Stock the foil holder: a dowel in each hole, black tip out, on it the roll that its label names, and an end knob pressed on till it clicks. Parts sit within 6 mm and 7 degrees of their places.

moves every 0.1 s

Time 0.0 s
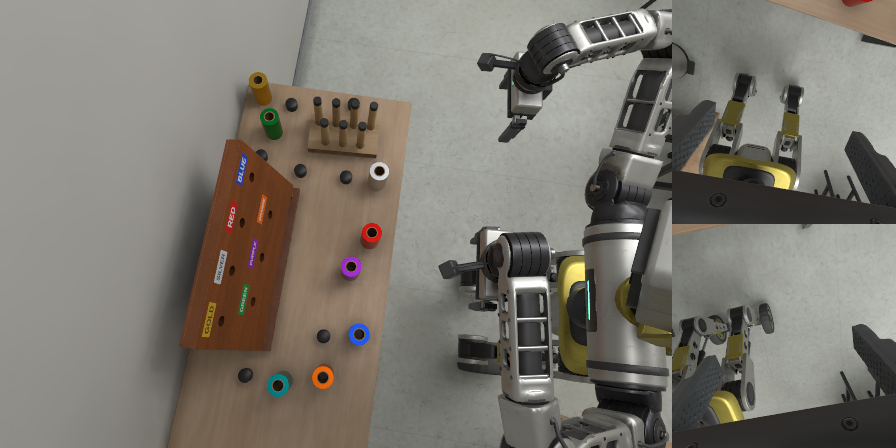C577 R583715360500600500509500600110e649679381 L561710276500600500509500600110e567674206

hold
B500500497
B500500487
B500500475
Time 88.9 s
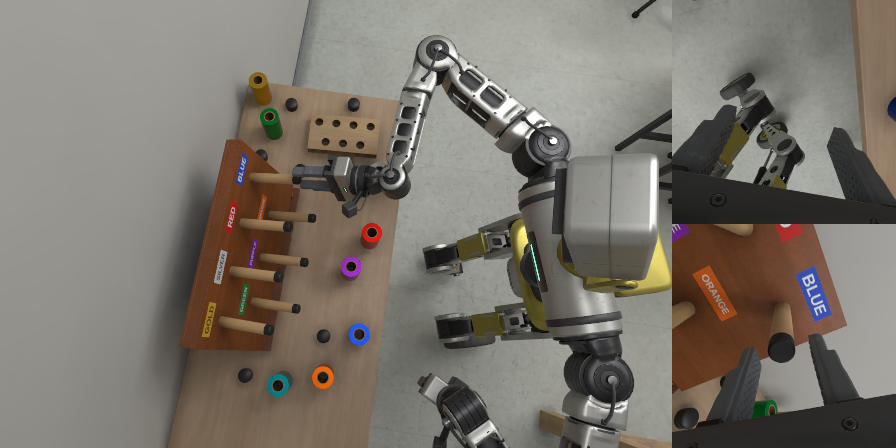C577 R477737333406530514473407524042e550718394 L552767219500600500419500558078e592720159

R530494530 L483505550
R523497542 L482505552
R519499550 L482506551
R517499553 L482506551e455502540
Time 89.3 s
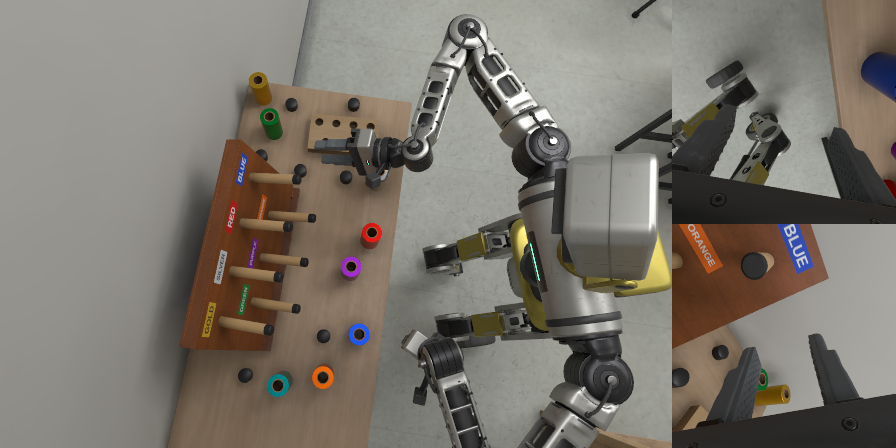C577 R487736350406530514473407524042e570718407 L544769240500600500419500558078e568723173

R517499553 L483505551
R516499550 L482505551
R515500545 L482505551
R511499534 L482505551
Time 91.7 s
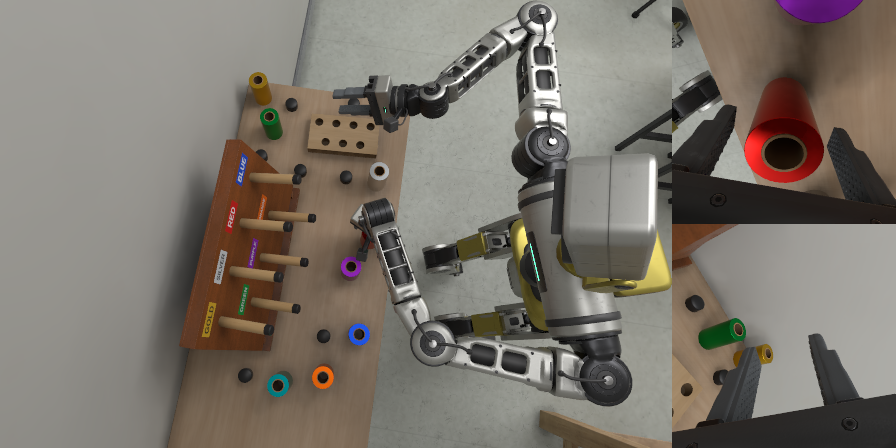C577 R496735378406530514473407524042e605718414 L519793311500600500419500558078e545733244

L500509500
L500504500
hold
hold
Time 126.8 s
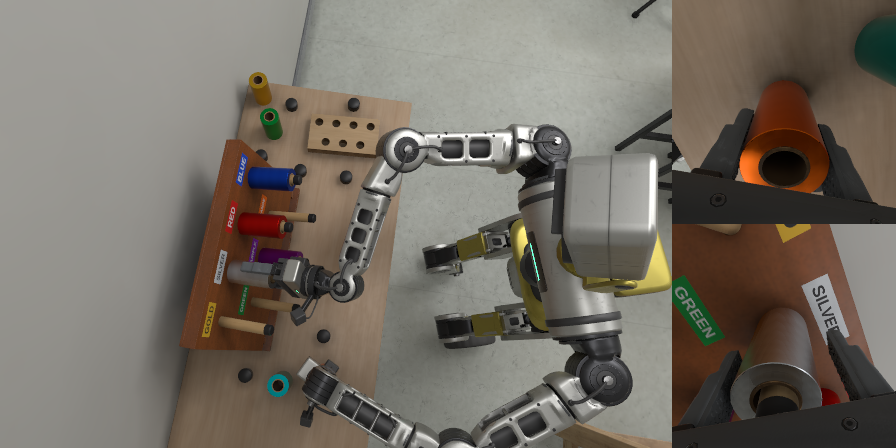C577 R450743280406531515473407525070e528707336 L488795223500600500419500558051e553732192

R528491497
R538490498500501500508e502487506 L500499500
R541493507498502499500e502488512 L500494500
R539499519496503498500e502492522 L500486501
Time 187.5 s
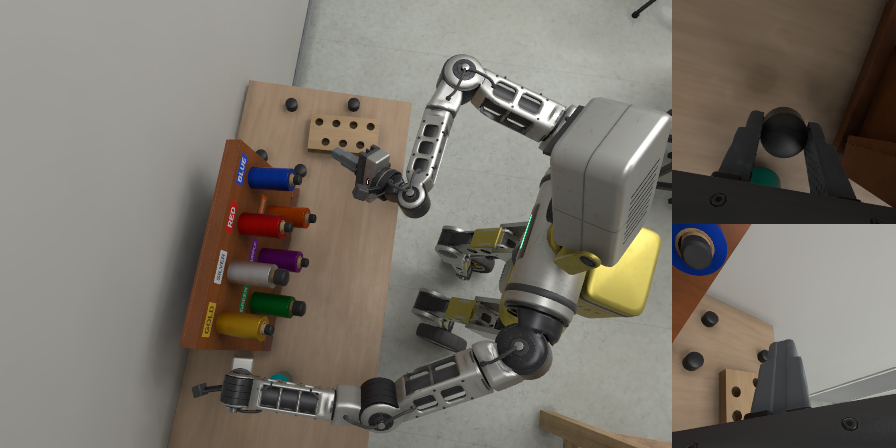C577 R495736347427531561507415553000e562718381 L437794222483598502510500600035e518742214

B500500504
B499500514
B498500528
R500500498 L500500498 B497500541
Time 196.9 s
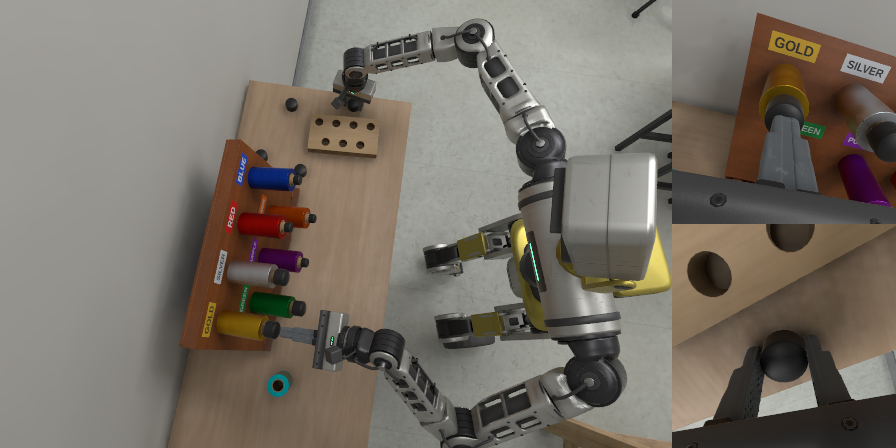C577 R509807414501600500406501535034e576726409 L469736249406531515514495599000e562759197

L504499500
hold
L500500500
hold
hold
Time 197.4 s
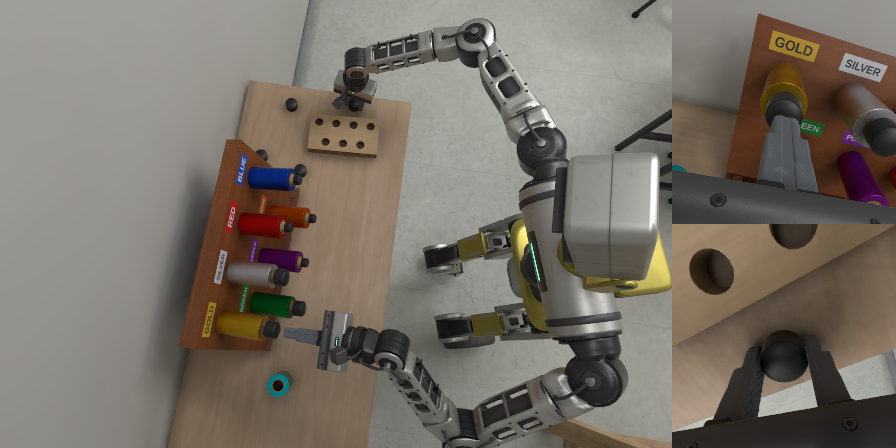C577 R509807414500600500406500535034e576725409 L471736249406531514514495599000e563759197

R499495499 L506500499500500498540
R499487498500500501500 L515500497500500496540
R499476494500500503500 L527500494499500491540
R498468488501500506500 L538502492498500486524
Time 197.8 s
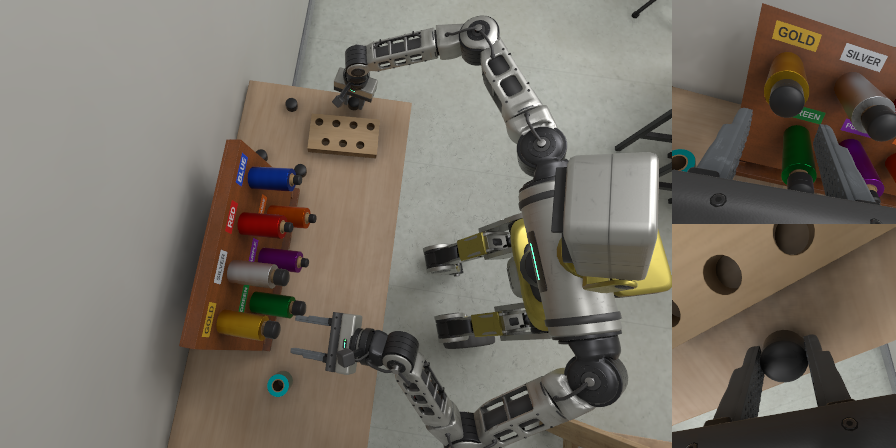C577 R509802412498600500406499535034e578724410 L477736248408538514513495599055e564758194

R496468477502500510500 L544503491497500483500e500488487
R496472466502500512500 L546504490497500481500
R495479457502500513500 L548504489497500480500
R494485451502500514500 L548504489496500480500e497483490
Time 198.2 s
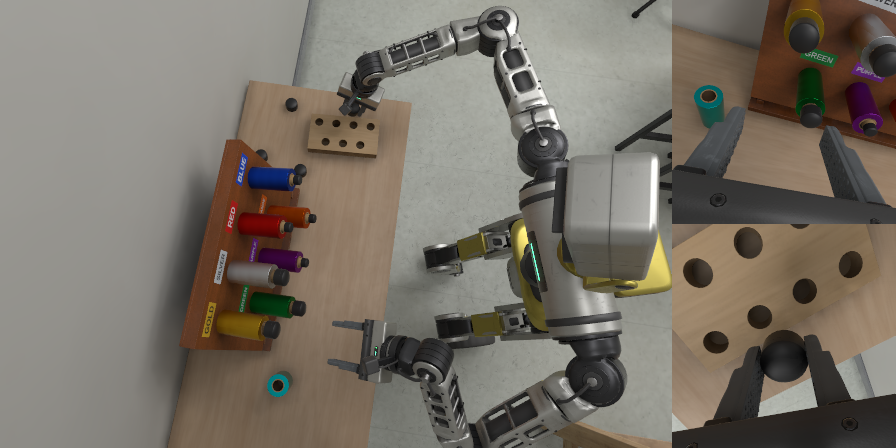C577 R507789399481598504408481535034e586720413 L497738244422561512512495599064e564753190

R494488448501500514500 L546503490496500481500e497474484
R494489448501500514500 L542503491497500483500e500473480
R494489448502500514500 L532503493498500487500e502477483
R494488448502500514500 L521501495499500491500e502482489
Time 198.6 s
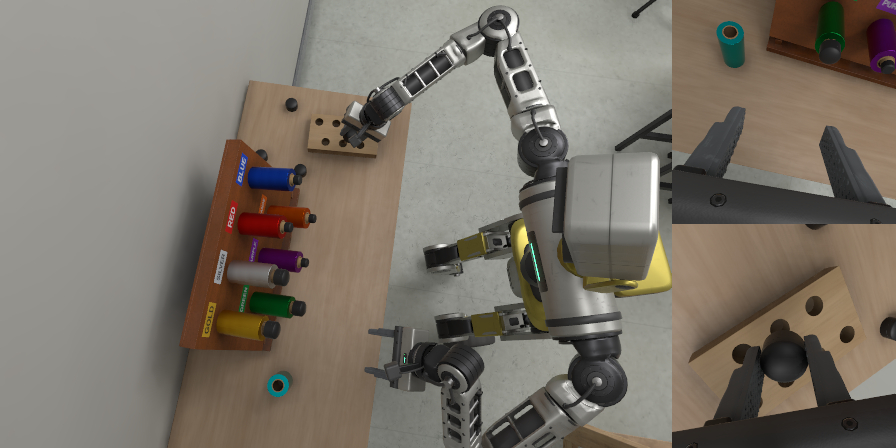C577 R505784376461592506414461534034e585720412 L515739240438578509511497599064e564743182

R494488448502500514500 L510501498e501490495
R494488448502500514500e471507491 L503501500500500498500
R494488449502500513500e466509487 L500500500
R494487449502500514500e461510482
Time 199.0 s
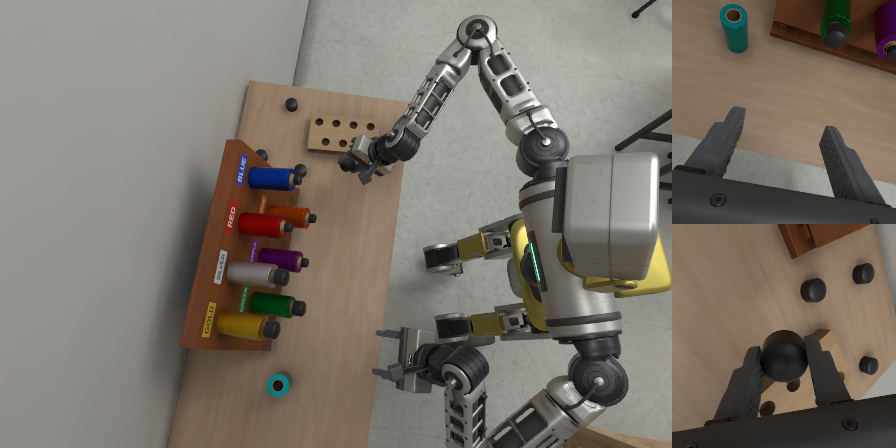C577 R502778353442581509425443532034e573723408 L517739239442581509511497599064e564741181

R494488448502500514500
R493487448502500514500
R493488449502500514500
R493487449502500514500
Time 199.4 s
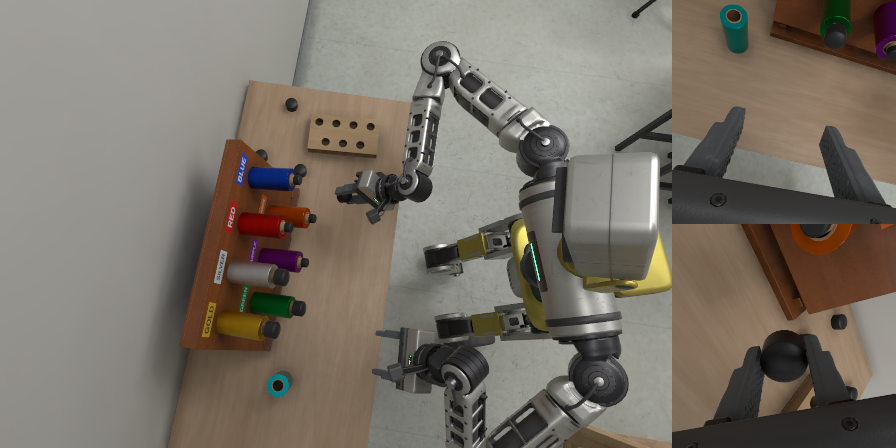C577 R500773330426567511439427530034e554730395 L517739239442581509511497599064e564741181

R493487449502500514500e459513451
R493487448502500514500
R493486448502500514500
R494487449502500513500
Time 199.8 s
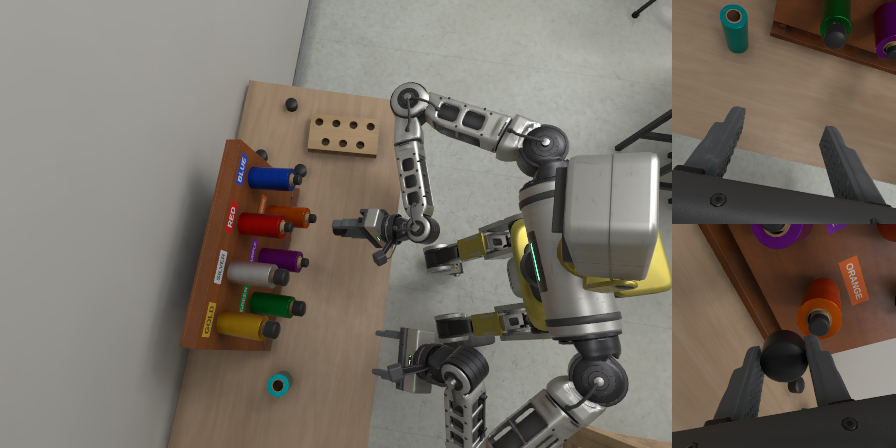C577 R496767308414549513456415528034e538736372 L517739239442581509511497599064e564741181

R495487451502500513500
R495488456502500512500e485500451
R497491467502499509500
R498495479501499505500
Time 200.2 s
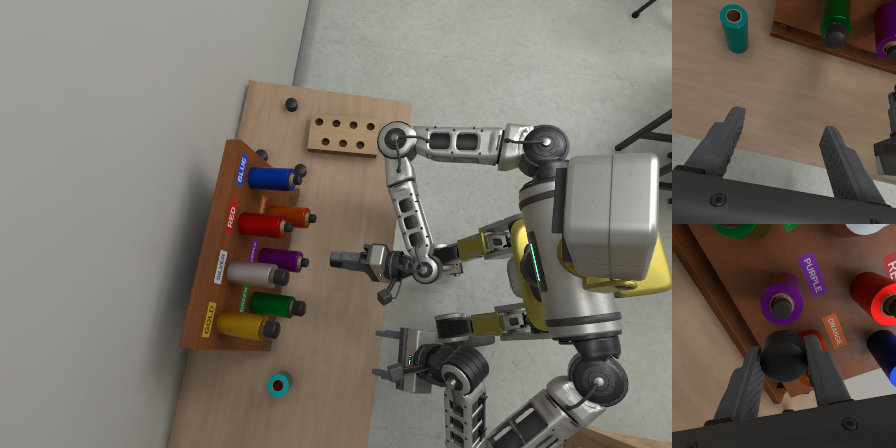C577 R495762290407534515470408526034e531737352 L517739239442581509511497599064e564741181

R499498491500500502500
R499499498500500501500
R500500500
hold
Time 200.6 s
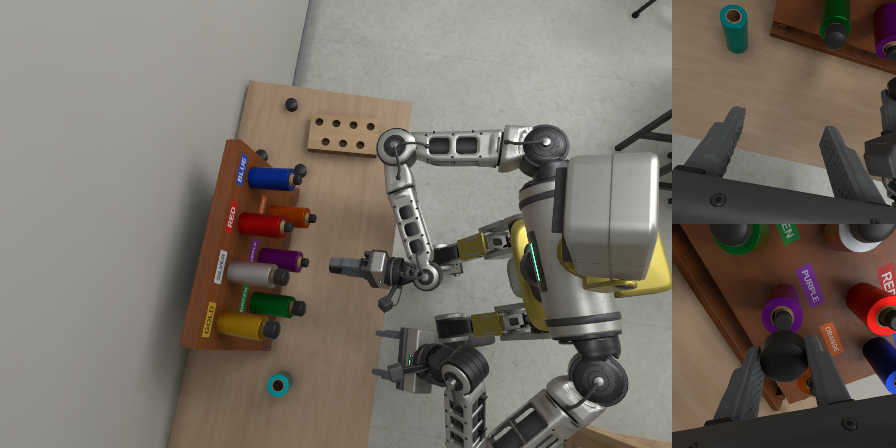C577 R494762287406531515473407525034e531737349 L517739239442581509511497599064e564741181

hold
hold
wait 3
R492503502
R483506503
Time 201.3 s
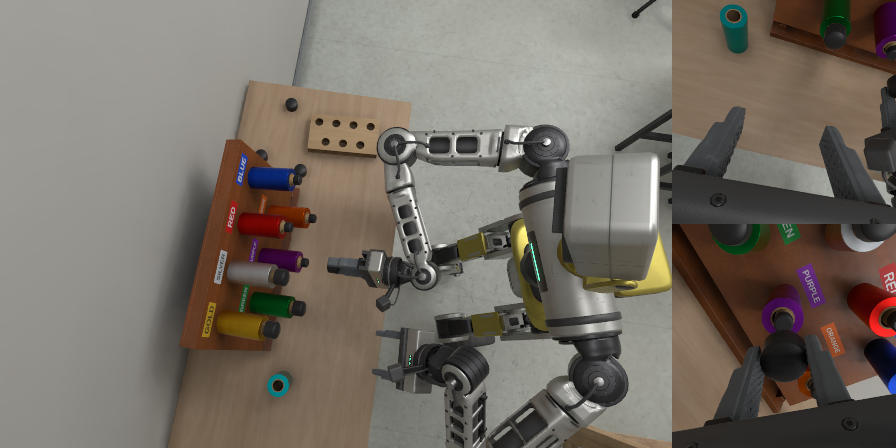C577 R492762287406531515473407525034e531737350 L517739239442581509511497599064e564741181

R475509504
R471510504
R474509504
R480507503
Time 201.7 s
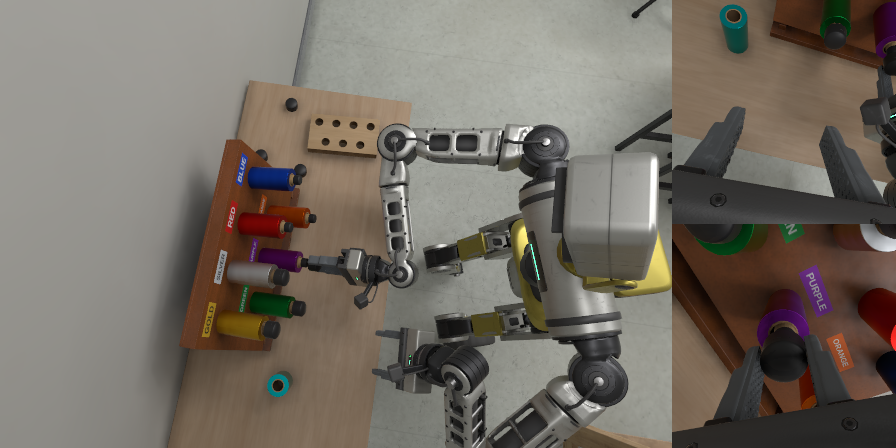C577 R481766289406531515473407525034e531738352 L517739239442581509511497599064e564741181

R487505502
R492503502
R496501501
hold
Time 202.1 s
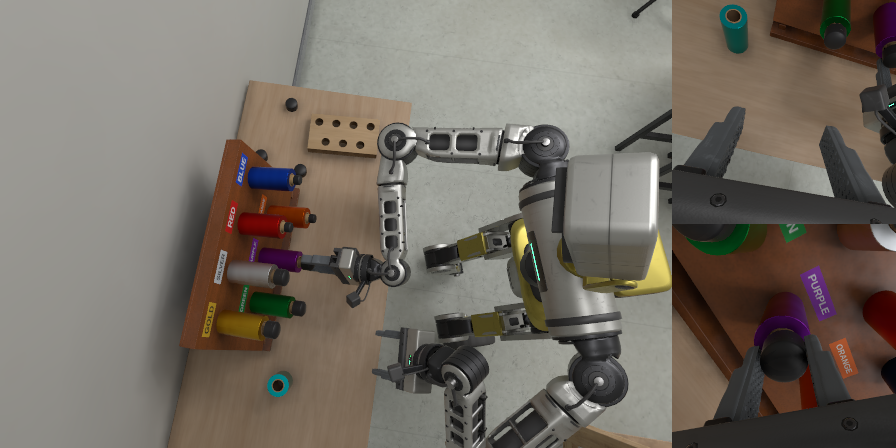C577 R477768289406531515473407525034e532738353 L517739239442581509511497599064e564741181

hold
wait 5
R500500500500500500510
hold
hold
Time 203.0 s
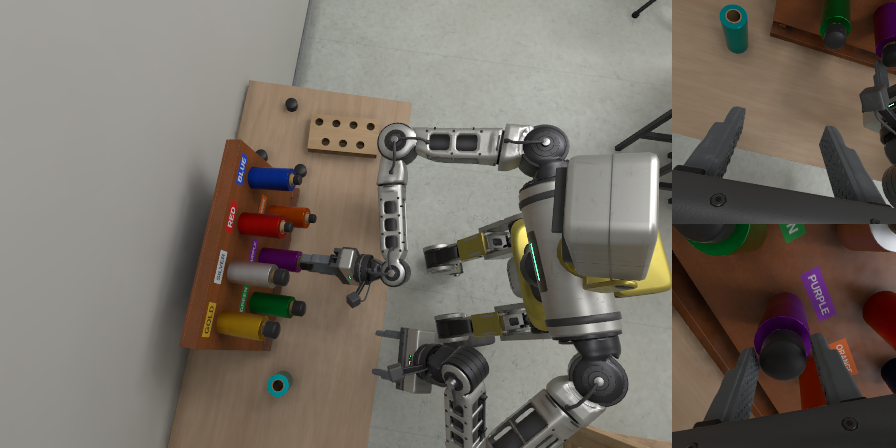C577 R478767289406531514473407525044e532738352 L517739239442581509511497599064e564741181

hold
R508497499
R520492497e499497498
R522492497e498495497
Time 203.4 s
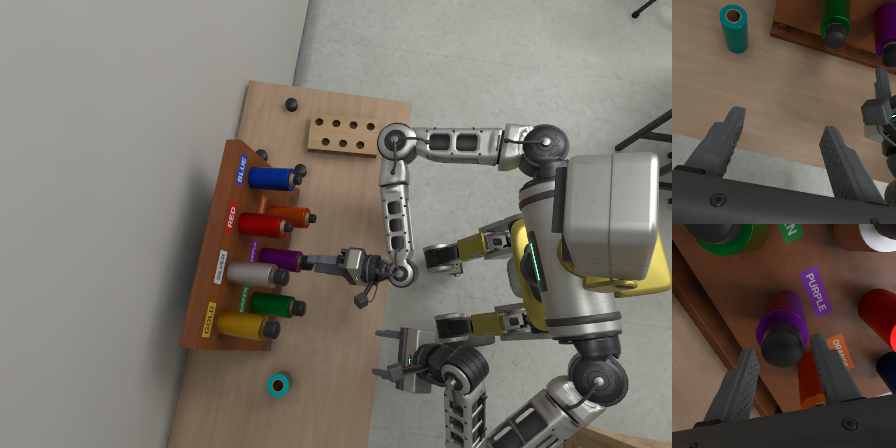C577 R482766289406531514473407525044e531737352 L517739239442581509511497599064e564741181

R511496499e499498498
R502499500
hold
L500500500
R500500500500500500460
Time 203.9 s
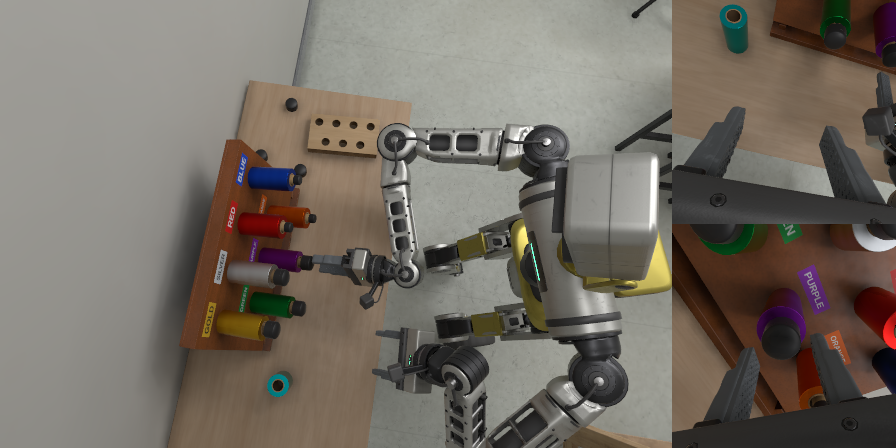C577 R485765288406531514473407525044e531737352 L517739239442581509511497599064e564741181

R500500500500500500460
R500500500500500500463
hold
R497501500
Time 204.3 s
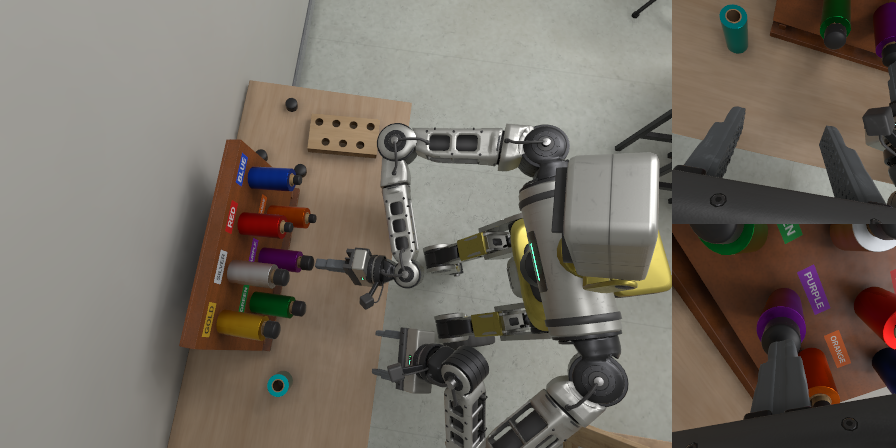C577 R484765288406531514473407525000e531737352 L517739239442581509511497599064e564741181

R493502501
R490504502
R488504502
R488504502
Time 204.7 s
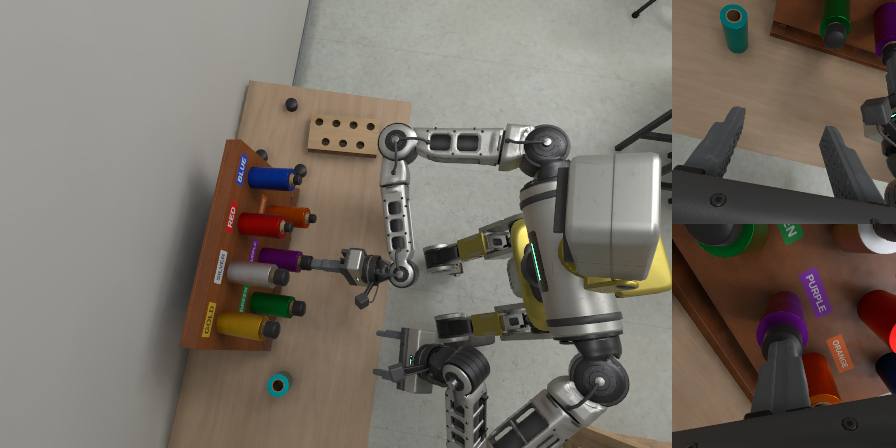C577 R482766288406531514473407525000e531737352 L518739239442581509511497599064e564741181

R484506504
R483506506
R483506507
R492503506
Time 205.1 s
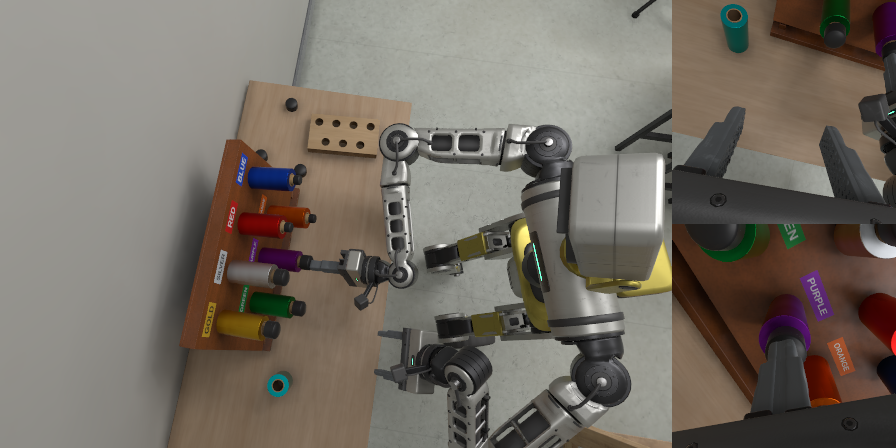C577 R481766288406531514473407525000e531737352 L518739239441580509511497599064e564741181

R509498504
R516495500
R513495498
hold
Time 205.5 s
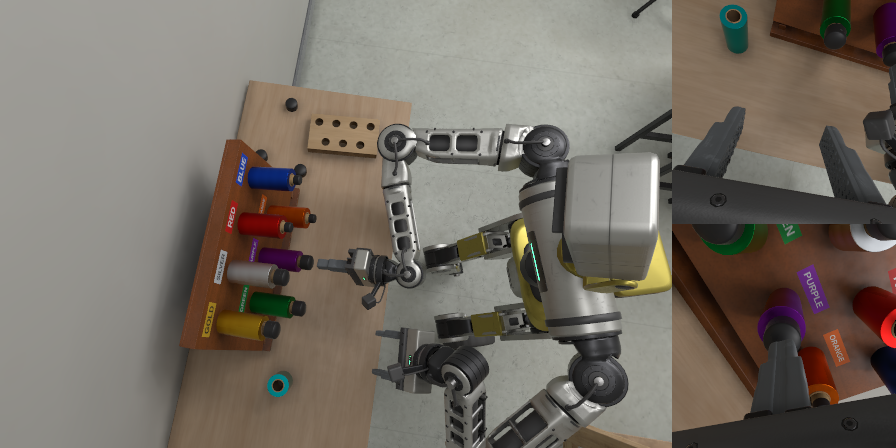C577 R486764288406531514473407525000e531738352 L517739239442581509511497599064e564741181

hold
R500500500
R502499502500500499500
R505499506499500498500e500496506
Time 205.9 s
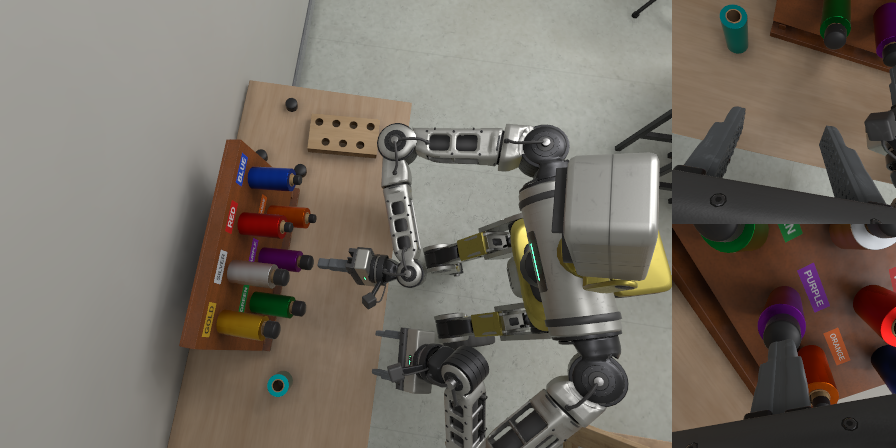C577 R486764289406532514472407525000e531738352 L517739239442581509511497599064e564741181

R507500516498501494540e502495516
R509502529497502490540e506495529
R509503540496503487540
R509504548495503484520
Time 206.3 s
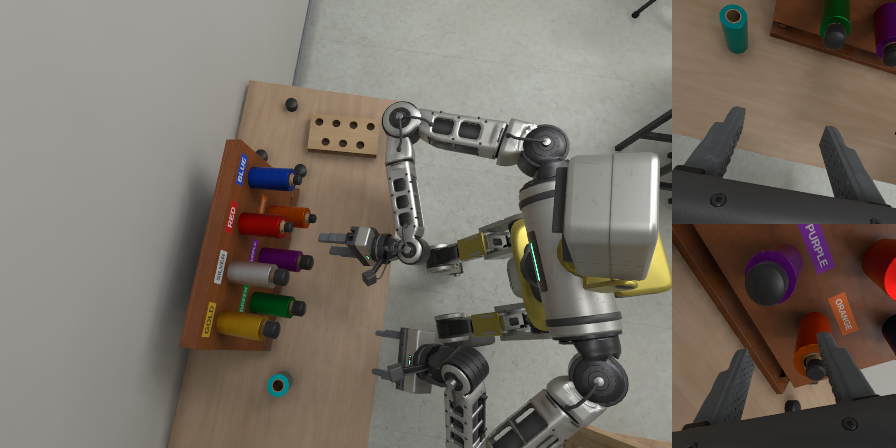C577 R490765303413548515458415531060e534736364 L517739239442581509511497599064e564741181

R508506550495503483500
R505507549495503483500
R500510546495503482500
R495514542495504482500e523489533
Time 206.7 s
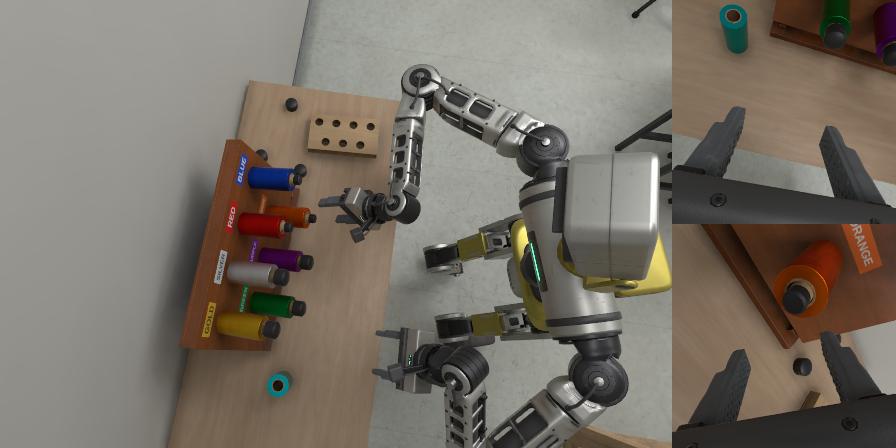C577 R491769324430570514439431539060e544732385 L517739239442581509511497599064e564741181

R491517538495504483500e519490524
R488518536495503483500
R486519535495503483500
R486519534495503483500
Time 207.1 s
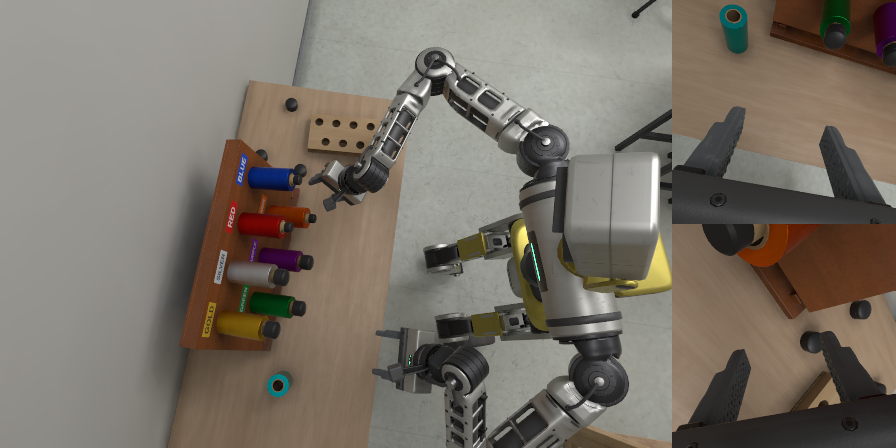C577 R486777340451586511426452547060e552729393 L517739239442581509511497599064e564741181

R485519532495503482500
R484519529495504482500
R482519526495503483500
R481519525495503483500
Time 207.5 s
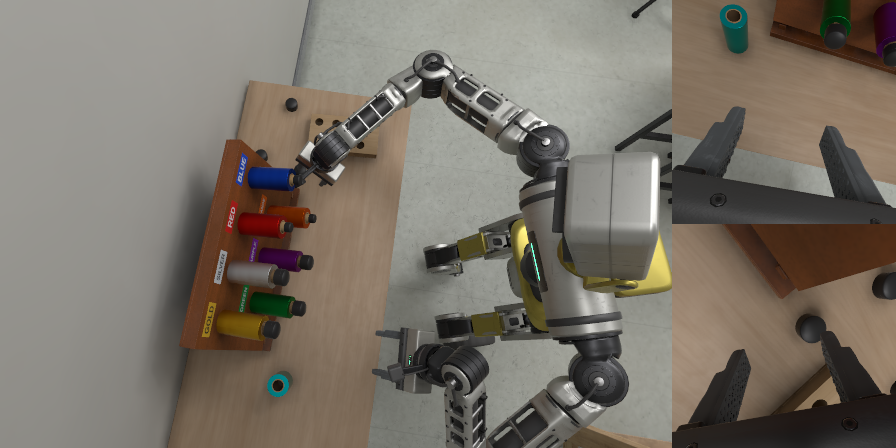C577 R478785352477597506419477554060e550730392 L517739239442581509511497599064e564741181

R482518523495503484500
R482517521496503485500
R485513518497503488500
R490509513498502492500
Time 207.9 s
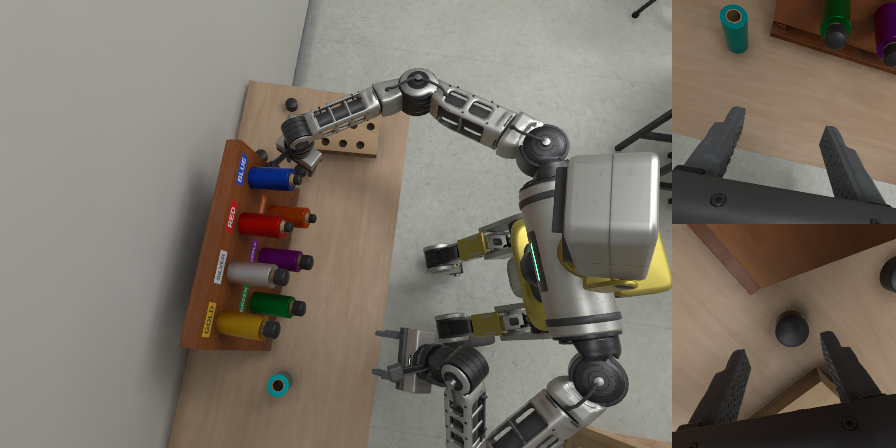C577 R472792359496600500418497558060e542732382 L517739239442581509511497599064e564741181

R495505508499501495500
hold
hold
hold
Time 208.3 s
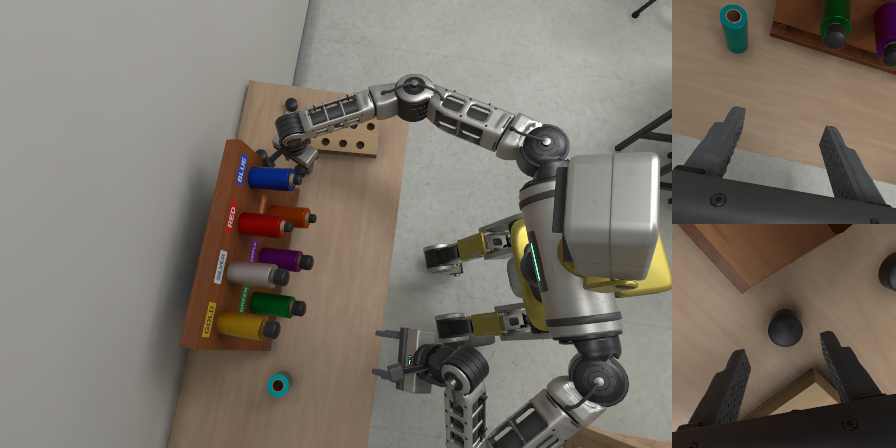C577 R470793361501600499419501558060e540732378 L517739239442581509511497599064e564741181

R500509500
R500519500
R500528500
R499531500501500501500
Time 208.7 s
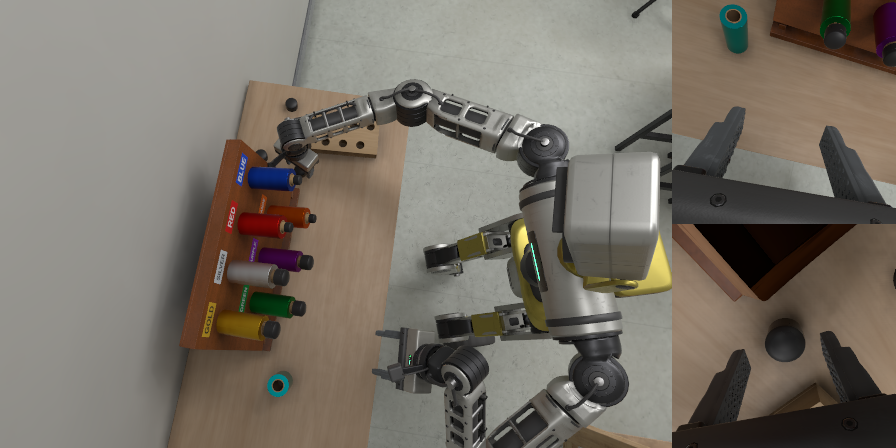C577 R470802361501600500419501558060e540735377 L517739239442581509511497599064e564741181

R500525500
R500514500
R500505500
hold
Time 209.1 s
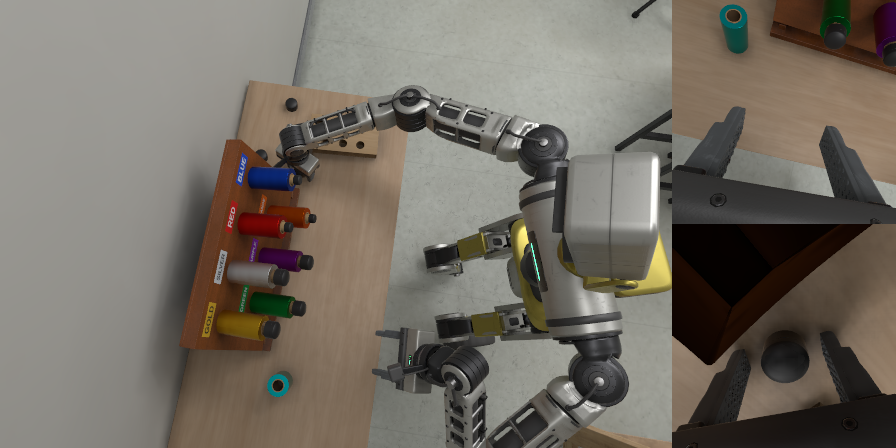C577 R470807361500600500419500558060e540738375 L517739239442581509511497599064e564741181

hold
R500500501500500500464
hold
R500500500
hold
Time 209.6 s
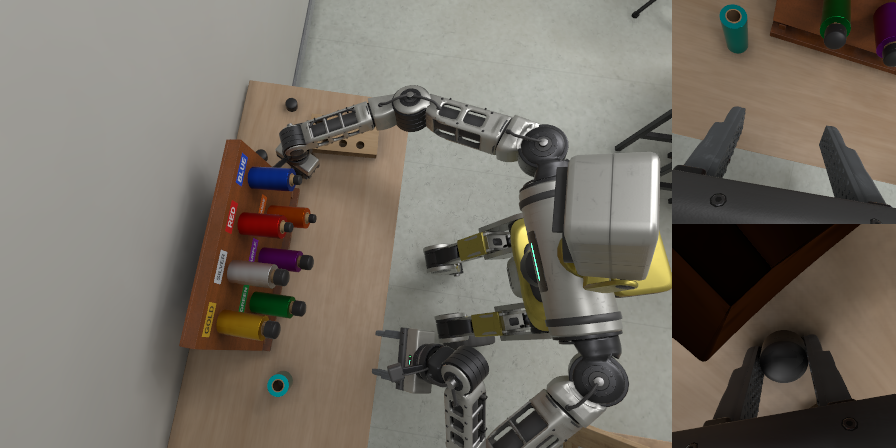C577 R470807361500600500419500558035e540738375 L517739239442581509511497599064e564741181

hold
hold
R500494500
R501486499500500501500
R504477496501499504500e508487519
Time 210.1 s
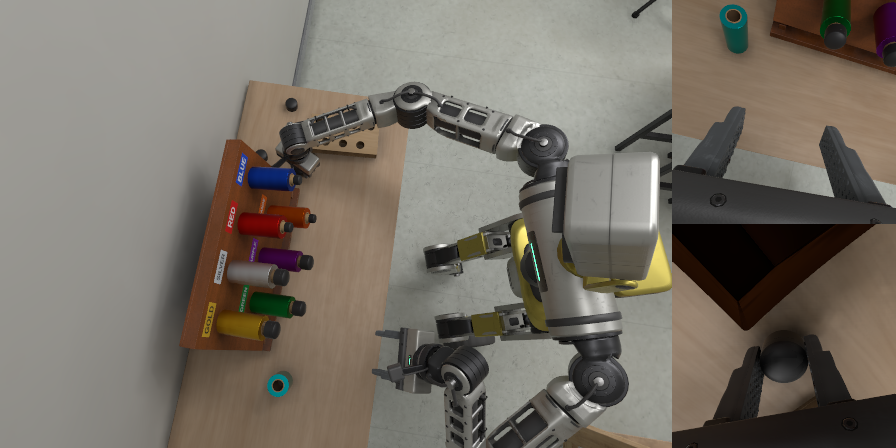C577 R471803361498600501419498558035e540737377 L517739239442581509511497599064e564741181

R509470492502498508500
R515467487503498512500
R518466483504497515500
R520467481505496517500
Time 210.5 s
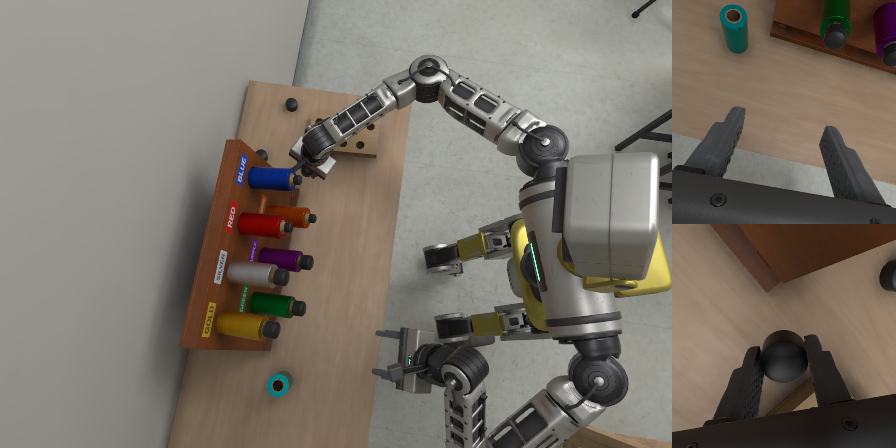C577 R477789355478597506419479554035e548731390 L517739239442581509511497599064e564741181

R520467480505497518500
R518466477505497518500
R516466474506496518500
R511466470506496518500
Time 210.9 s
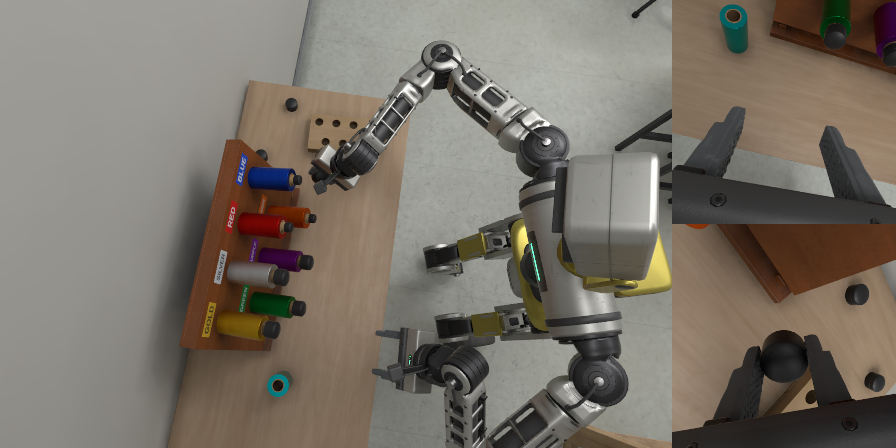C577 R485774345452587512426452547035e555728396 L517739239442581509511497599064e564741181

R507466467505496517500
R505465464505496517500
R504465462505497518500
R502465461506497518500e476495476
